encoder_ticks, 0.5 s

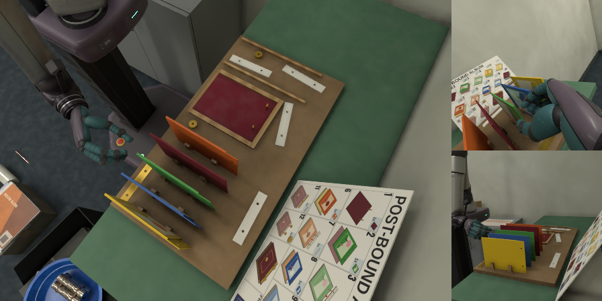R joints 46 42 -15 137 -41 -82 79, 408 -250 159, 87 31 -39, 39 -91 15, 22, tips 15 29 124, 21 65 125, 4 66 125, -12 66 122, -28 68 109. Torso joints 717. Base. Camera 740 -293 702, -21 27 -94, 84 53 -4
2572,2523,1873,3602,1578,1117,2941,22,15,29,124,21,65,125,4,66,125,-12,66,122,-28,68,109,717,0,0,2048

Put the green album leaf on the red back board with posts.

2584,2740,2089,3599,1966,927,2943,21,15,29,124,21,65,125,4,66,125,-12,66,122,-28,68,109,718,0,0,2048
